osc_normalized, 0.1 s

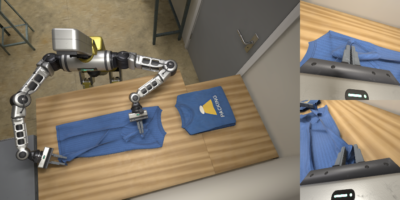R 633 -140 39, 18 86 -47, 98 -20 1, 24. L 485 317 64, 87 16 -47, 18 -98 0, 3. Base. Camera 750 325 1223, -37 4 -93, 5 100 3

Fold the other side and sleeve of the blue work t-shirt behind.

[0.002, -0.001, 0.002, -0.003, 0.000, -0.007, 0.52, 0.000, 0.000, 0.000, 0.000, 0.000, 0.000, 0.91, 0.000, 0.000, 0.000]
